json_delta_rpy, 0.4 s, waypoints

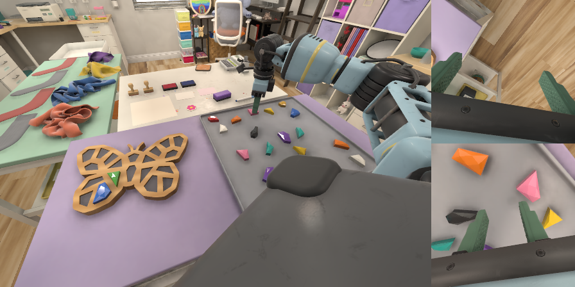R 495 -552 73, 0 1 -100, 49 -87 -1, 44. L 414 336 286, 0 0 -100, 0 100 0, 110. Base. Head -43 46. Camera 197 -55 433, 51 -47 -72, -68 -73 0

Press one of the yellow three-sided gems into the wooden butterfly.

{"right": {"position": {"x": -9.6, "y": -103.4, "z": -15.0}, "rotation": {"roll": -0.4, "pitch": 0.1, "yaw": -21.1}}, "left": {"rotation": {"roll": 0.1, "pitch": 0.0, "yaw": 0.0}}, "base": {"forward": -0.1, "left": -0.1, "turn_left": 0.0}, "head": {"pan": 0.1, "tilt": 0.0}}
